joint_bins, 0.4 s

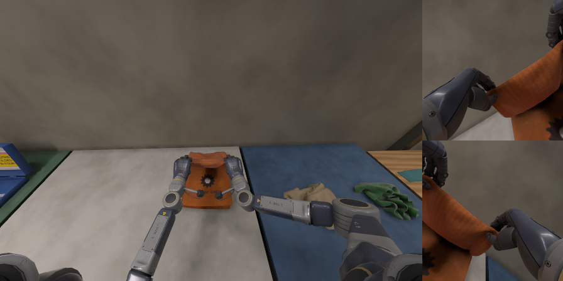R joints 42 54 -120 86 -53 -55 116, 588 -82 1001, 75 10 -65, 63 18 75, 1, tips 21 43 122, 21 61 126, 4 58 125, -12 53 122, -28 55 109. L joints 12 0 -25 87 -85 -9 86, 587 113 1000, 76 -6 -65, -65 4 -76, 3, tips 14 -42 122, 21 -59 125, 4 -60 125, -13 -55 122, -27 -56 109. Torso joints 722. Base. Head 0 42. Camera 118 -1 1590, 74 0 -67, 0 -100 0

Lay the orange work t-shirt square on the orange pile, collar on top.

135 114 112 124 109 118 138 0 128 128 128 128 128 128 128 128 128 128 128 128 128 128 128 116 112 143 125 15 127 236 0 128 128 128 128 128 128 128 128 128 128 128 128 128 128 128 128 128 128 128 128 128
